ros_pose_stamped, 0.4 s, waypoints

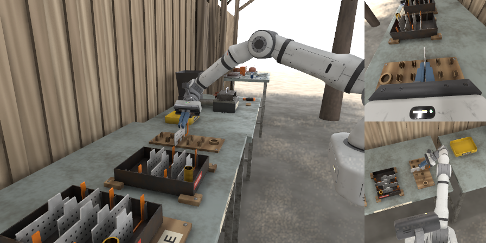R 710 -1 75, -9 82 -56, 99 11 -1, 3. Base. Camera 291 877 372, 41 -87 -28, -90 -43 0
pose: {position: {x: 0.7101, y: -0.0005, z: 0.0746}, orientation: {x: -0.592, y: -0.655, z: -0.311, w: 0.352}}
gripper: {position: 0.0026}
base: {forward: 0.0000, left: 0.0000, turn_left: 0.000}

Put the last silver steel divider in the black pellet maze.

pose: {position: {x: 0.7095, y: 0.0008, z: 0.1100}, orientation: {x: -0.592, y: -0.655, z: -0.311, w: 0.353}}
gripper: {position: 0.0000}
